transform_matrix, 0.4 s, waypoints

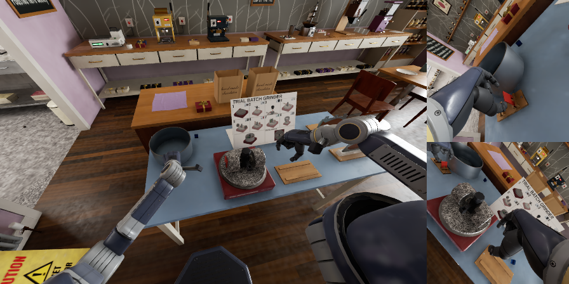R 398 -379 237, 0 0 -100, 94 35 0, 32, tips 15 15 124, 15 79 125, 6 43 75, -10 40 66, -21 39 60. L 552 82 78, 26 17 -95, -97 3 -26, 27, tips 15 -18 124, 15 -76 125, 6 -44 74, -10 -40 66, -21 -39 60. Base. Camera 111 -19 687, 67 -14 -73, -21 -98 0
right matrix: -0.346 0.938 0.001 0.398 0.938 0.346 0.003 -0.379 0.002 0.002 -1.000 0.237; gripper: 0.032; thumb: 0.015 0.015 0.124; index: 0.015 0.079 0.125; middle: 0.006 0.043 0.075; ring: -0.010 0.040 0.066; little: -0.021 0.039 0.060
left matrix: 0.021 -0.965 0.260 0.552 -0.985 0.025 0.173 0.082 -0.174 -0.260 -0.950 0.078; gripper: 0.027; thumb: 0.015 -0.018 0.124; index: 0.015 -0.076 0.125; middle: 0.006 -0.044 0.074; ring: -0.010 -0.040 0.066; little: -0.021 -0.039 0.060
base: 0.000 0.000 0.000

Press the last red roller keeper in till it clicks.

right matrix: -0.346 0.938 0.001 0.398 0.938 0.346 0.003 -0.378 0.002 0.002 -1.000 0.237; thumb: 0.015 0.014 0.124; index: 0.015 0.080 0.125; little: -0.021 0.039 0.059
left matrix: 0.025 -0.966 0.258 0.553 -0.985 0.020 0.170 0.084 -0.169 -0.259 -0.951 0.074; ring: -0.010 -0.040 0.067
